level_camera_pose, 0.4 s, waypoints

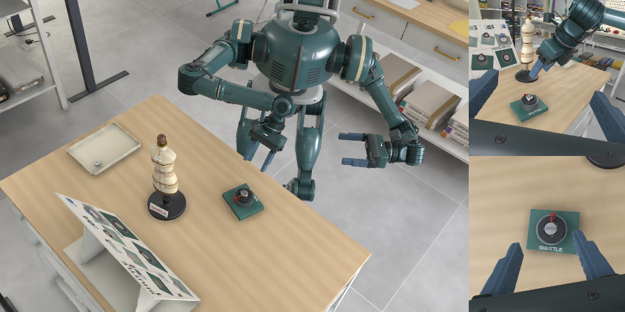R 141 1057 915, -33 86 -40, -75 1 66, 60. L 404 957 901, -99 7 10, 11 13 99, 110. Base. Camera 1242, 5 75 66, 100 -7 0
R535764479467586460425501566060 L601739475401507510511513599110 B500500500

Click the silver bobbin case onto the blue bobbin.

done
